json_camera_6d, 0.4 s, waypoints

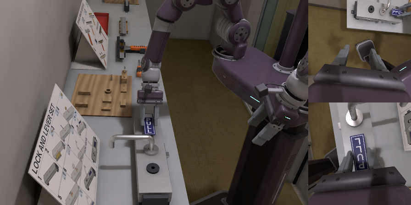R -19 76 1258, -3 100 7, -99 -2 -12, 41. L 276 76 881, -41 67 62, 5 -67 74, 60. Base. Camera 879, 8 -82 -56
{"right": {"position": [-0.019, 0.076, 1.258], "rotation": [0.122, 0.076, -0.990, -0.992, -0.024, -0.124], "gripper": 0.041}, "left": {"position": [0.276, 0.076, 0.881], "rotation": [-0.912, -0.331, -0.241, 0.046, -0.667, 0.744], "gripper": 0.060}, "base": [0.000, 0.000, 0.000]}

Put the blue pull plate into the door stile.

{"right": {"position": [-0.018, 0.097, 1.245], "rotation": [0.122, 0.076, -0.990, -0.992, -0.023, -0.124], "gripper": 0.031}, "left": {"position": [0.276, 0.077, 0.880], "rotation": [-0.912, -0.332, -0.242, 0.046, -0.668, 0.743], "gripper": 0.060}, "base": [0.000, 0.000, 0.000]}
